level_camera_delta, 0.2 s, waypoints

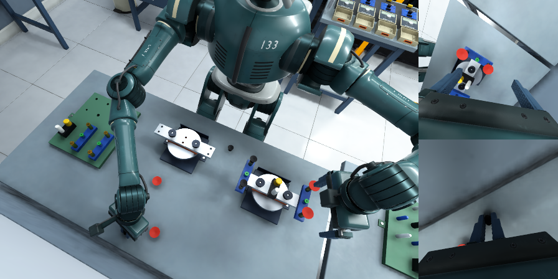R -210 739 58, -25 93 -27, -76 -1 65, 14. L 310 541 97, 1 100 1, -11 1 -99, 110. Base. Camera 757, 5 89 46, 100 -6 0

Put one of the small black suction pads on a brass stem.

R501490506500500500496 L500500500
